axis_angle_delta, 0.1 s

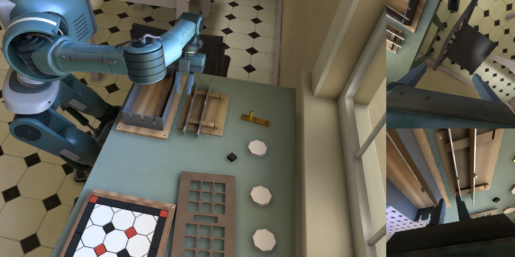R 427 -184 904, -11 -31 -94, 95 -33 -1, 26. L 515 195 1063, 0 0 -100, 0 100 0, 110. Base. Camera 318 -991 1658, 12 64 -76, 99 -13 4

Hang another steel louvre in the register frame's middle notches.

right position: 4.8 -1.6 -0.7; rotation: -0.74 -0.56 0.38 0.3
base: 0.0 0.0 0.0
